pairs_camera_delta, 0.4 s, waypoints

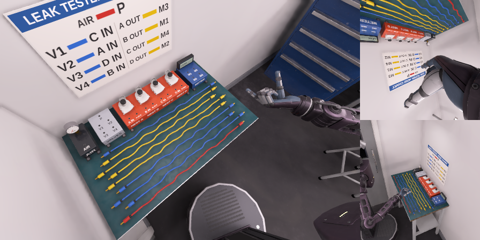R 266 -120 531, -52 -85 -1, -82 50 28, 60, tips 13 -11 103, 13 89 104, 5 36 63, -8 34 56, -18 32 50. Base. Camera 1525, 4 -45 -89

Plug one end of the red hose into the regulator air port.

position x=+27 y=+42 z=+62 rotation rx=-49.1 ry=-17.4 rz=+27.1 grip=+1 thumb thumb_x=+0 thumb_y=+0 thumb_z=+0 index index_x=+1 index_y=+0 index_z=+0 middle middle_x=+0 middle_y=-1 middle_z=+1 ring ring_x=+0 ring_y=+0 ring_z=+0 little little_x=+1 little_y=+0 little_z=+0
